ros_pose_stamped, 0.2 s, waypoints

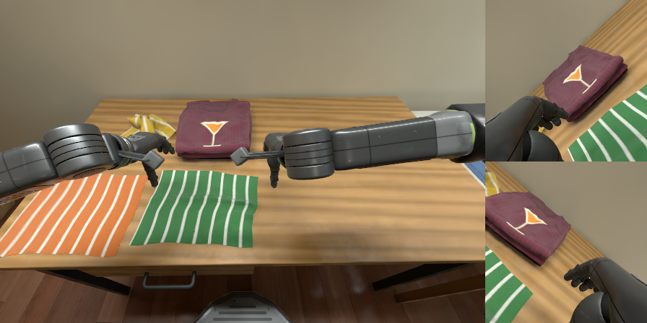R 449 -74 974, 12 1 -99, 99 6 12, 87, tips 15 -5 125, 22 98 127, 4 96 128, -13 97 125, -30 97 106. L 451 212 972, 12 -2 -99, -98 17 -12, 87, tips 15 5 125, 22 -98 127, 3 -96 128, -13 -97 124, -30 -97 106. Base. Head 0 46. Camera 121 1 1374, 65 0 -76, 0 -100 0
right_pose: {position: {x: 0.4491, y: -0.0738, z: 0.9738}, orientation: {x: 0.683, y: 0.728, z: 0.044, w: 0.039}}
right_gripper: {position: 0.0866}
right_thumb: {thumb_x: 0.0146, thumb_y: -0.0047, thumb_z: 0.1251}
right_index: {index_x: 0.0217, index_y: 0.0976, index_z: 0.1267}
right_middle: {middle_x: 0.0036, middle_y: 0.0962, middle_z: 0.1278}
right_ring: {ring_x: -0.0131, ring_y: 0.0965, ring_z: 0.1249}
right_little: {little_x: -0.0302, little_y: 0.0968, little_z: 0.1064}
left_pose: {position: {x: 0.4513, y: 0.2123, z: 0.9718}, orientation: {x: -0.643, y: 0.763, z: -0.045, w: 0.039}}
left_gripper: {position: 0.0867}
left_thumb: {thumb_x: 0.0150, thumb_y: 0.0047, thumb_z: 0.1252}
left_index: {index_x: 0.0222, index_y: -0.0978, index_z: 0.1267}
left_middle: {middle_x: 0.0030, middle_y: -0.0962, middle_z: 0.1282}
left_ring: {ring_x: -0.0131, ring_y: -0.0966, ring_z: 0.1244}
left_little: {little_x: -0.0301, little_y: -0.0966, little_z: 0.1065}
base: {forward: 0.0000, left: 0.0000, turn_left: 0.000}
head: {pan: 0.000, tilt: 0.799}

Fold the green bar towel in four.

right_pose: {position: {x: 0.4418, y: -0.0586, z: 0.9644}, orientation: {x: 0.692, y: 0.720, z: 0.035, w: 0.031}}
right_gripper: {position: 0.0960}
right_thumb: {thumb_x: 0.0147, thumb_y: -0.0119, thumb_z: 0.1233}
right_index: {index_x: 0.0215, index_y: 0.1059, index_z: 0.1240}
right_middle: {middle_x: 0.0036, middle_y: 0.1062, middle_z: 0.1258}
right_ring: {ring_x: -0.0121, ring_y: 0.1065, ring_z: 0.1219}
right_little: {little_x: -0.0282, little_y: 0.1048, little_z: 0.1024}
left_pose: {position: {x: 0.4476, y: 0.2253, z: 0.9630}, orientation: {x: -0.654, y: 0.755, z: -0.036, w: 0.029}}
left_gripper: {position: 0.0960}
left_thumb: {thumb_x: 0.0152, thumb_y: 0.0117, thumb_z: 0.1235}
left_index: {index_x: 0.0214, index_y: -0.1058, index_z: 0.1242}
left_middle: {middle_x: 0.0040, middle_y: -0.1062, middle_z: 0.1252}
left_ring: {ring_x: -0.0121, ring_y: -0.1066, ring_z: 0.1214}
left_little: {little_x: -0.0281, little_y: -0.1046, little_z: 0.1025}
